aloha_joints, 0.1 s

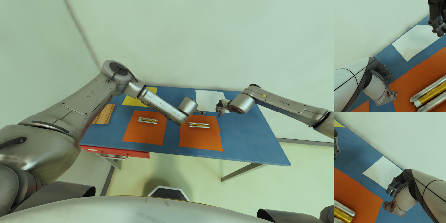R joints 49 64 -59 100 -136 56 -123, 638 -287 212, 2 0 -100, 100 -1 2, 21, tips 16 32 134, 25 70 135, 6 70 135, -11 71 131. L joints 83 21 -109 98 36 -68 119, 624 -73 187, 2 0 -100, -100 0 -2, 26, tips 15 -30 134, 25 -72 136, 6 -73 135, -11 -73 131. Torso joints 849. Base. Head 6 50. Camera 133 5 794, 64 7 -77, 11 -99 0
[1.446, 0.365, -1.899, 1.715, 0.622, -1.185, 2.081, 0.25, 0.015, -0.030, 0.134, 0.025, -0.072, 0.136, 0.006, -0.073, 0.135, -0.011, -0.073, 0.131, 0.852, 1.124, -1.028, 1.750, -2.380, 0.981, -2.145, 0.20, 0.016, 0.032, 0.134, 0.025, 0.070, 0.135, 0.006, 0.070, 0.135, -0.011, 0.071, 0.131, 0.849, 0.000, 0.000, 0.000, 0.106, 0.874]

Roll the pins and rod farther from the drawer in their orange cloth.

[1.429, 0.383, -1.905, 1.697, 0.605, -1.159, 2.066, 0.18, 0.015, -0.038, 0.133, 0.024, -0.067, 0.135, 0.006, -0.070, 0.135, -0.011, -0.072, 0.131, 0.824, 1.097, -1.040, 1.719, -2.423, 0.949, -2.133, 0.23, 0.016, 0.030, 0.134, 0.025, 0.070, 0.135, 0.006, 0.070, 0.135, -0.011, 0.071, 0.131, 0.849, 0.000, 0.000, 0.000, 0.107, 0.874]
